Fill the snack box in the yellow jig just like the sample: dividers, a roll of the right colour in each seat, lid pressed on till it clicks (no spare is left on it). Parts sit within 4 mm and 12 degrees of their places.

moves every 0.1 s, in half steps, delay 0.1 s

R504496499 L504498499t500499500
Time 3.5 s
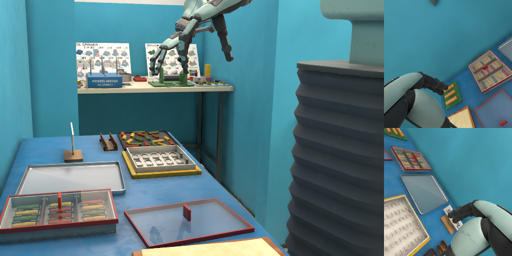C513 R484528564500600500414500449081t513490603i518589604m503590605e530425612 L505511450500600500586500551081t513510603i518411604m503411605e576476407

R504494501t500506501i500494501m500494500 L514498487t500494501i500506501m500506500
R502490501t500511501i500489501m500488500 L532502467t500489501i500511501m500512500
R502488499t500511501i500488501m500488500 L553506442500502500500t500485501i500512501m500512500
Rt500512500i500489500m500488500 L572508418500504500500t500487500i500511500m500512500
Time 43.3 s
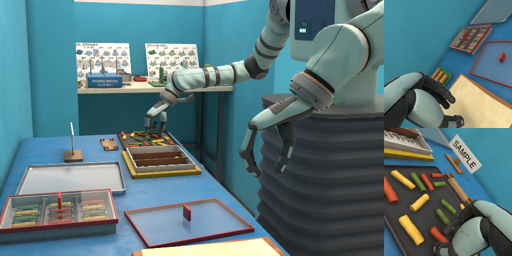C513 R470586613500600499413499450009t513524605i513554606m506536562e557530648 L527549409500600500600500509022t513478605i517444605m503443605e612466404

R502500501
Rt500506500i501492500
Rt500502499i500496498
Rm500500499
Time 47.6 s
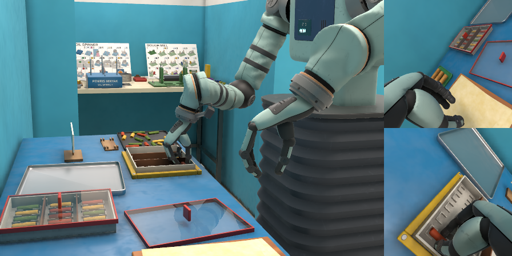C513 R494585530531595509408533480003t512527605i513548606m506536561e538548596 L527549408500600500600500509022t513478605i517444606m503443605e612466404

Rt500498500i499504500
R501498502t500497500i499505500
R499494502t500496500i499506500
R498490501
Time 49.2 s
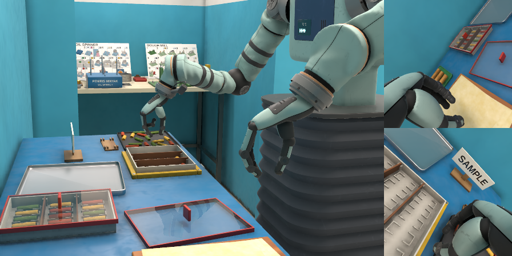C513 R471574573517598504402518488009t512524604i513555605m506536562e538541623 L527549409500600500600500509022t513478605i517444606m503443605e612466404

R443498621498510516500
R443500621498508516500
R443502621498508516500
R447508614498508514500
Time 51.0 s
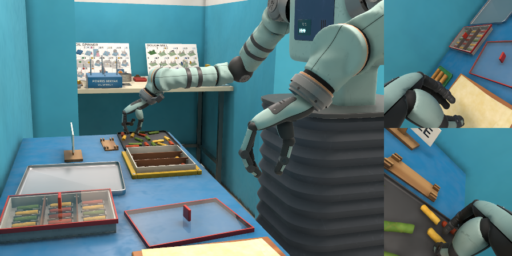C513 R450584615500600500400500498009t512524604i513555605m506536562e542532640 L527549409500600500600500509022t513478605i517444605m503443605e612466404

hold
hold
R502504501499498502500
R502510501
R501508502
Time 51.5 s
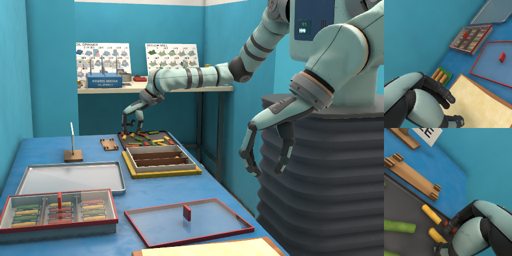C513 R450585615500600500400500498009t512524604i513555605m506536562e543532640 L527549409500600500600500509022t513478605i517444606m503443605e612466404

hold
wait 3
Rt500505500i500496500
R500500500
Rt500505500i500496500
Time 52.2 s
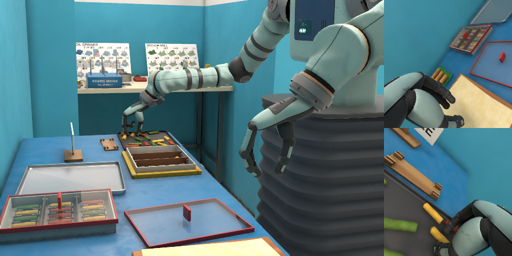C513 R450586615500600500400500498008t512525605i513554605m506536562e543532640 L527549409500600500600500509022t513478605i517444605m503443605e612466404

Rt500505500i500496500
Rt500506500i500496500
Rt500502500i500499500
Rt501502499m500500499
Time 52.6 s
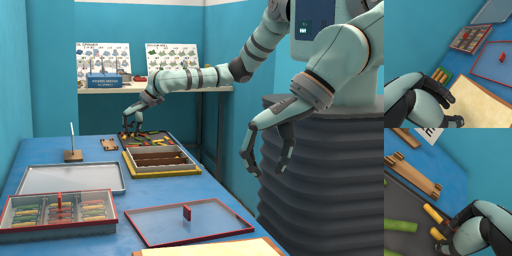C513 R450586615500600500400500498002t512528605i513550606m506536562e542532639 L527549409500600500600500509022t513478605i517444605m503443605e612466404

R501502502
R501500502
R501498502t500503499i500498499
R502494501
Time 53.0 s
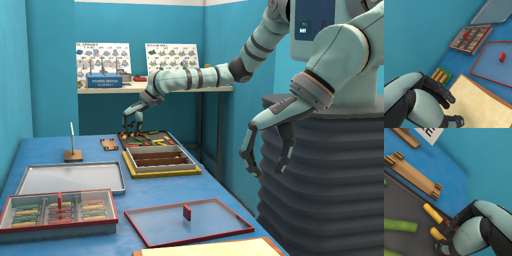C513 R450586615500600500400500498002t512529605i513550606m506537562e543532639 L527549409500600500600500509022t513478605i517444606m503443605e612466404

R502488501
R502476501i500498500
R502460501
R505452481499498502500
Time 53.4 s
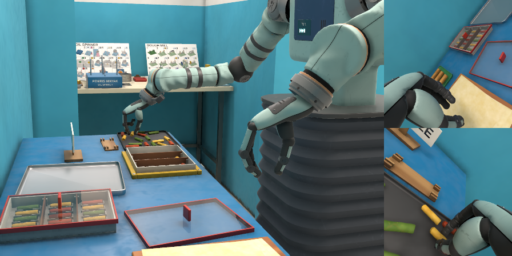C513 R450584615500600500400500498002t512529604i513550605m506537561e543532640 L527549409500600500600500509022t513478605i517444605m503443605e612466404

R512452445498496508500
R521464414497494512500
R524482395498490514500
R527496385498490516500
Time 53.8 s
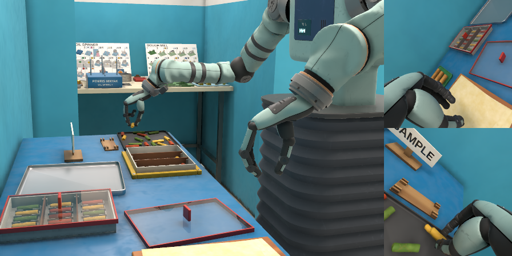C513 R452574604495600499400494495001t512529604i513550606m506536561e544533639 L527549409500600500600500509022t513478605i517444605m503443605e612466404

R527498383495490517500
R527498385495490519500
R528498385497490520500
R528498385497490518500
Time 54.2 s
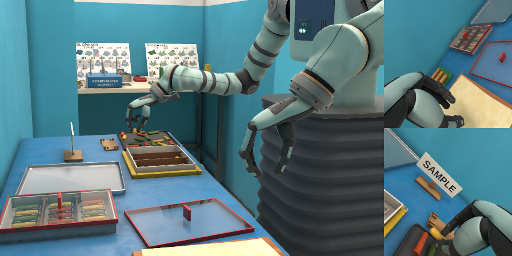C513 R457574578482598496403481488001t512529604i513550606m506536561e547543628 L527549409500600500600500509022t513478605i517444606m503443605e612466404

R527498385495490517500e509528436
R526502387495490517500e506522438
R524508393498492516500e509520436
R521520413497494512500
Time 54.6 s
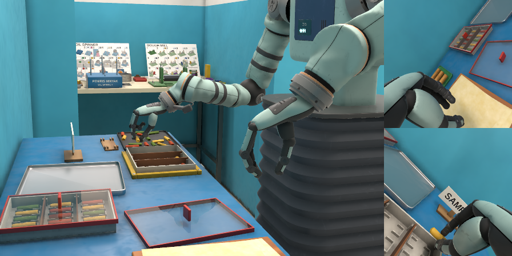C513 R462574552469595492407468481001t512529604i513550606m506536561e549549613 L527549408500600500600500509022t513478605i517444605m503443605e612466404

R514536448498496506500
R506540477
R502532494
R500518500
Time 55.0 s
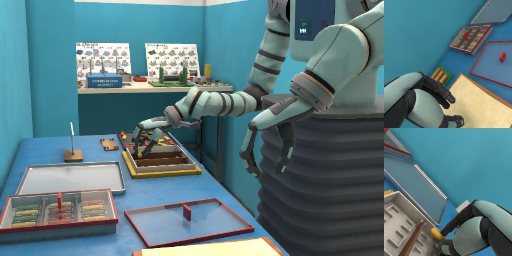C513 R465581539464593491410463479001t512529604i513550606m506536561e551552604 L527549408500600500600500509022t513478605i517444606m503443605e612466404

hold
hold
R501498502
hold
R501500502498500501500t500501500i500499500
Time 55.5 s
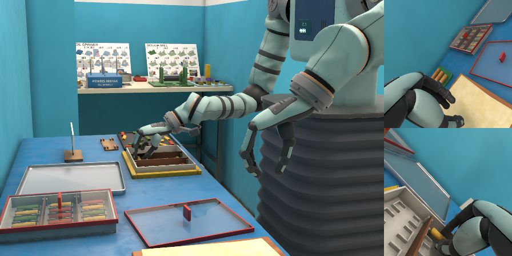C513 R465584538464593491410463479001t512529604i513550606m506536561e551552603 L527549408500600500600500509022t513478605i517444605m503443605e612466404

R499504504t501500500i500499500
R499506504t500499500i500501500
R499504502t500498500i500502500
Rt500496500i500503499
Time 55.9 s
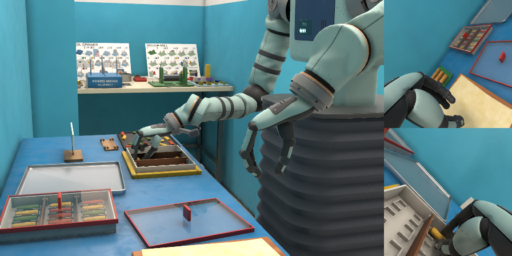C513 R464585538464593490410462479001t512530604i513551606m506536561e551552604 L527549408500600500600500509022t513478605i517444606m503443605e612466404

R499500502t500495500i500503499
R501498502t500493501
R503494503t500493501
R505488503t500492501i499502501
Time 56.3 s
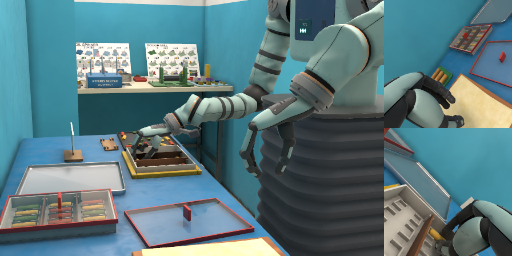C513 R464585538464593490410462479004t512529603i513553605m506536561e551552603 L527549408500600500600500509022t513478605i517444605m503443605e612466404

R507482504
R506468508t500499500
R502454515t500502500m500500501e494496513
R494454544501496496500e487488542
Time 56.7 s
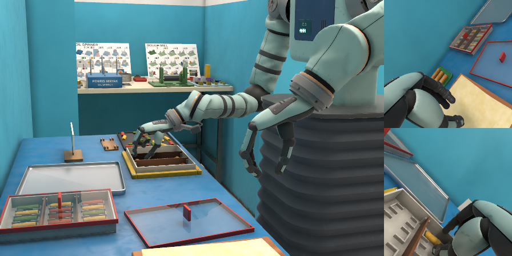C513 R465581539464593490410462479012t512522604i512555606m506536561e552552604 L527549408500600500600500509022t513478605i517444605m503443605e612466404

R487468588505490491500i500499499e477474585
R483484620508482486500e466452619
R480492629511474480500
R480496631512470476500
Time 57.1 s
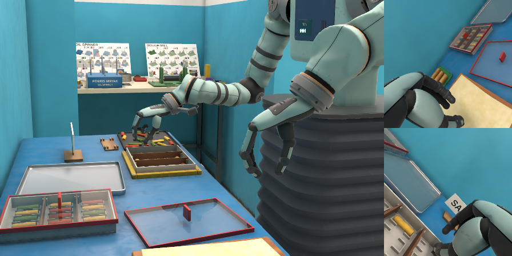C513 R463575556470595491410469471009t512524604i513554605m506536562e548546621 L527549408500600500600500509022t513478605i517444605m503443605e612466404

R480496631511470476500
R478498629511472476500
R478500629513472474500
R481514611510476480500
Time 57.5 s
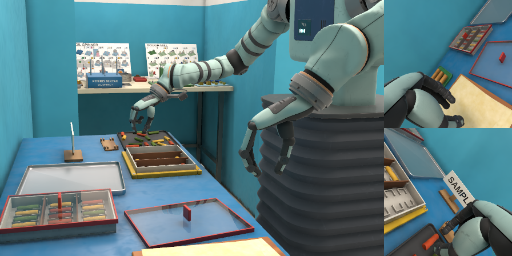C513 R460575584489599495415488449009t512524604i513554605m506536562e538523647 L527549409500600500600500509022t513478605i517444605m503443605e612466404

R486538575505486489500
R493544542503494495500
R500530516
R501512504
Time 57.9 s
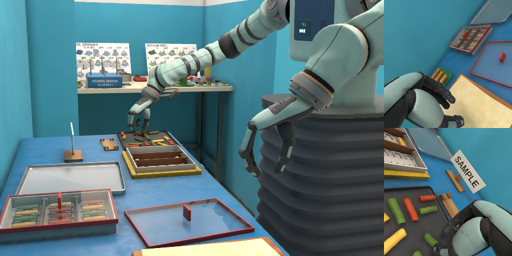C513 R457582601499600499421499439009t512524604i513554605m506536562e534513651 L527549409500600500600500509022t513478605i517444605m503443605e612466404

R502502501
hold
hold
hold
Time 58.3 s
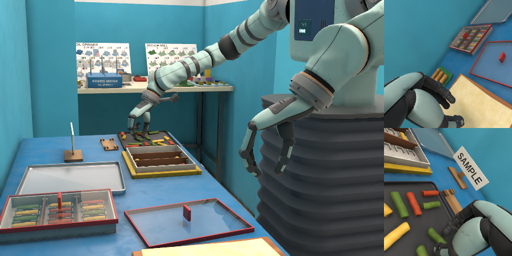C513 R457584601500600500421499438009t512524604i513554605m506536562e534514650 L527549409500600500600500509022t513478605i517444605m503443605e612466404

R500504500
R500510500
R502506501
hold
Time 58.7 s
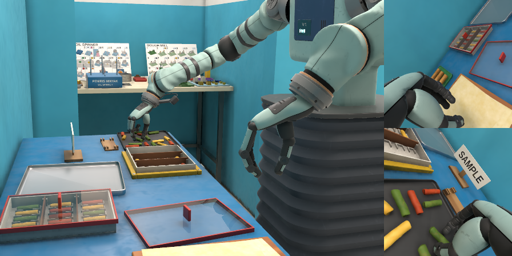C513 R457586601500600500421500439009t512524604i513554605m506536562e533514650 L527549409500600500600500509022t513478605i517444605m503443605e612466404

Rt501501500
hold
Rt501502500i500499500
R502500501t500505500i500496500
hold
Rt500505500i500496500
Rt500505500i500496500
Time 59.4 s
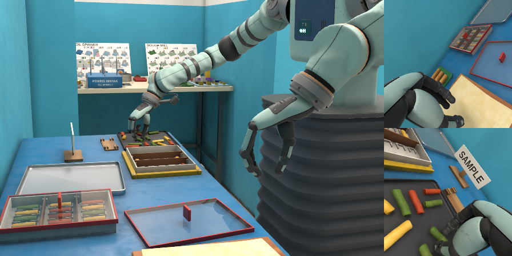C513 R457586601500600500421500439004t512527605i513551605m506536562e534515650 L527549409500600500600500509022t513478605i517444606m503443605e612466404

Rt500505500i500496500
Rt501502499i500500499
R500500500500500500500i500500499m500500499
R500496500
